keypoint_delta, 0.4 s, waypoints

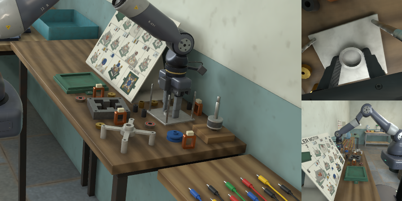R 125 604 1439, 0 100 -1, 53 0 -85, 42. Camera 1442, 4 37 93, 99 -10 0

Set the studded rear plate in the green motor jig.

R499478499505499492495499509
